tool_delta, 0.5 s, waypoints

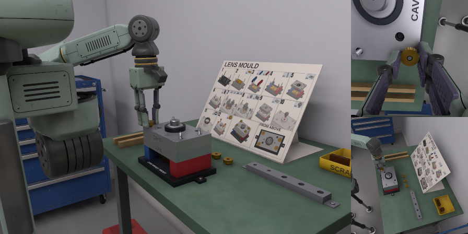R -82 205 805, 0 100 0, -81 0 -58, 26. Base. Camera 1188, -1 24 97, 100 4 0

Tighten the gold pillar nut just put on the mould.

R500500499500500639495 B500500500
